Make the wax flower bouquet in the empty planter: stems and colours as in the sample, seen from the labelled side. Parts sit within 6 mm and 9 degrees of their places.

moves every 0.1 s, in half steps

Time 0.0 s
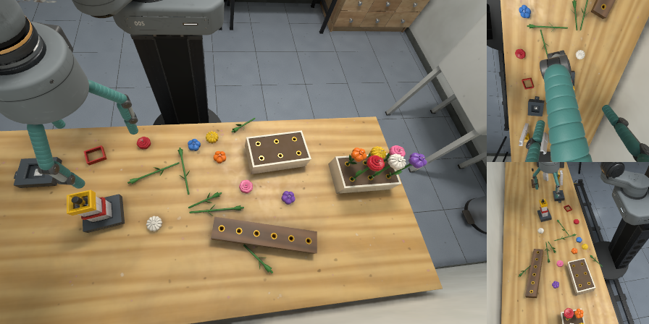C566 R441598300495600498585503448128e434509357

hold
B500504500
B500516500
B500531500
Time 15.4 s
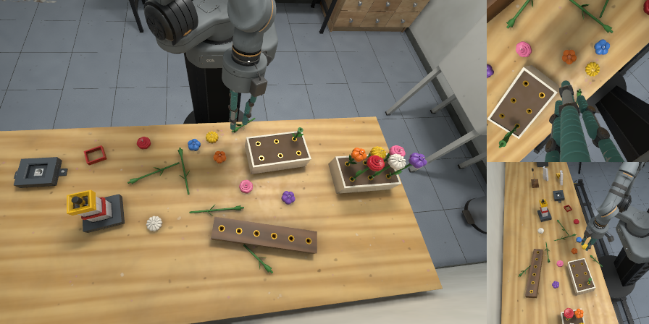C566 R505645348498599485400498502032e474535389

R411506482526546489500
R403514482524540493500
R397522478516526497500
R393532479506510502500
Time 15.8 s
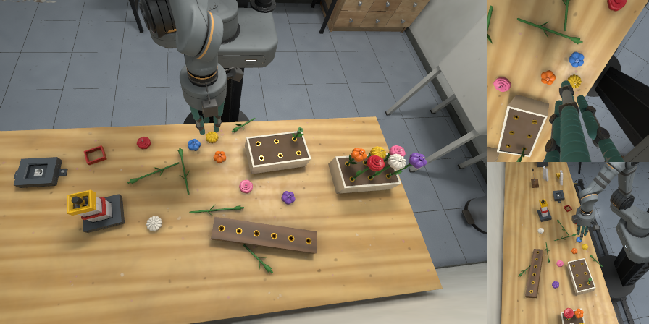C566 R484649343501600500404501527032e467536384

R393544479500502502500
R401552482
R423560485
R448566490
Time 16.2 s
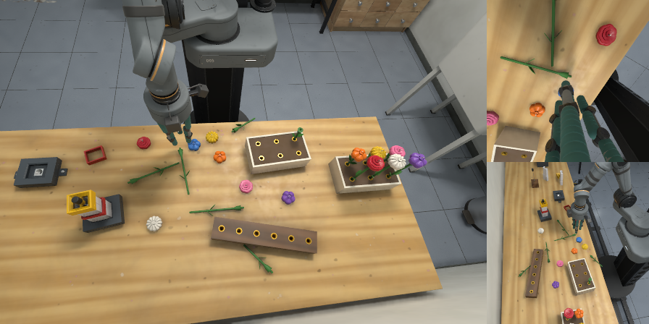C566 R464661340501600501404501528032e460540377

R474556495
R492542498
R500522500
R502508500
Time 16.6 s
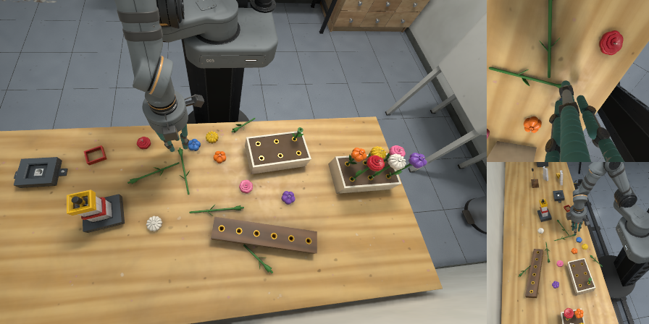C566 R462669340500600500404500527032e459544370

hold
hold
hold
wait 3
R502518500
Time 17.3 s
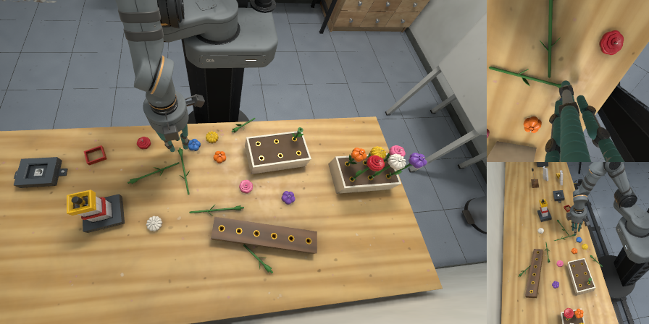C566 R462669340500600500404500527032e459544369

R502536500e501526480
R500542500e501528476
R500534500498500500500
R500524498
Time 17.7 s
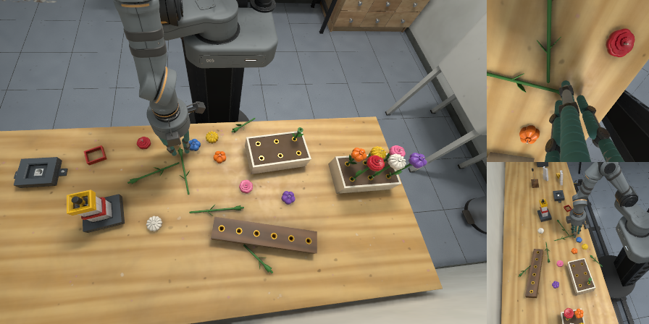C566 R462677339500600500404500527032e460550364

R500516500500500500481
R500510502
R500504500
R500502500
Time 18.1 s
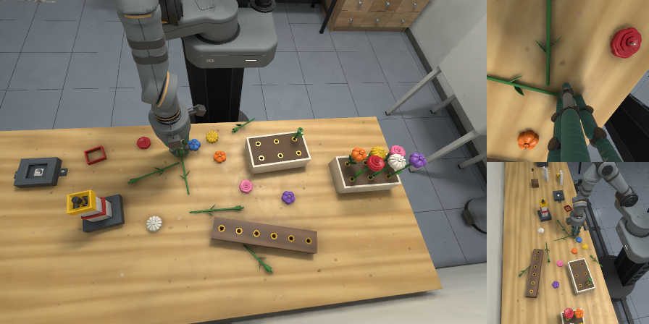C566 R463679340500600500404500527020e460551363

hold
hold
hold
hold
R500480500
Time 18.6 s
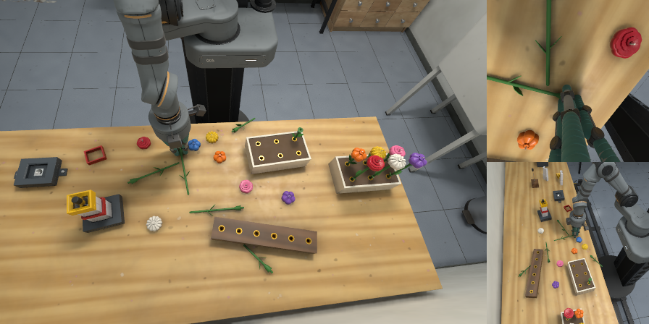C566 R463679340500600500404500527017e460551363

R502454500
R508424500500502500500
R518402499500504498500
R532394499502510492500
